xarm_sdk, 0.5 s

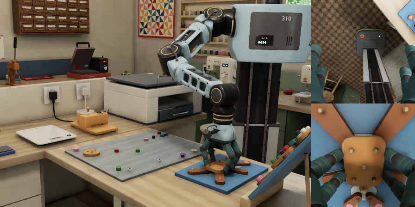R 497 -244 38, 0 -1 -100, -65 -76 0, 53, tips 19 -34 131, 19 36 131, -19 36 131, -19 -34 131. L 396 113 414, 0 0 -100, 0 -100 0, 112, tips 19 66 131, 19 -66 131, -19 -66 131, -19 66 131. Base. Camera 1587 -415 455, -98 -3 -21, -3 100 2
right.set_servo_cartesian([497.3, -243.7, 37.8, 179.9, -0.4, -40.9])
right.set_gripper_position(405)
right.move_thumb(18.5, -33.6, 130.6)
right.move_index(18.6, 35.8, 131.1)
right.move_middle(-18.6, 35.7, 130.9)
right.move_ring(-18.6, -33.7, 130.8)
left.set_servo_cartesian([396.1, 112.8, 413.9, 180.0, 0.1, 0.1])
left.set_gripper_position(850)
left.move_thumb(18.6, 66.1, 131.0)
left.move_index(18.6, -66.1, 131.0)
left.move_middle(-18.6, -66.1, 131.0)
left.move_ring(-18.6, 66.2, 131.0)
base.move(0.0, 0.0, 0.0)

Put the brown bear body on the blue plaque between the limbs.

right.set_servo_cartesian([497.4, -243.7, 36.5, 179.9, -0.4, -40.8])
right.set_gripper_position(473)
right.move_thumb(18.5, -38.7, 130.7)
right.move_index(18.6, 39.9, 131.1)
right.move_middle(-18.6, 39.9, 130.9)
right.move_ring(-18.6, -38.8, 130.9)
left.set_servo_cartesian([396.2, 112.5, 413.9, 180.0, 0.1, 0.1])
